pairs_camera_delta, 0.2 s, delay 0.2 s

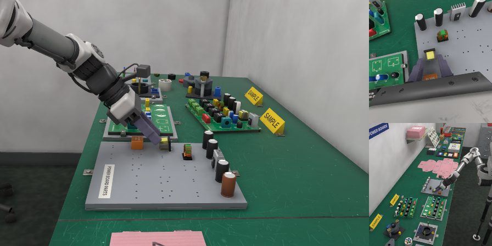R -69 28 817, 62 71 34, 12 34 -93, 36. Base. Camera 342, 7 -94 -34

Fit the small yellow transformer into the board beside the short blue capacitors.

position x=+5 y=+5 z=+1 rotation rx=+0.0 ry=+0.2 rz=+0.2 | base forward=+0 left=+0 turn_left=+0.0
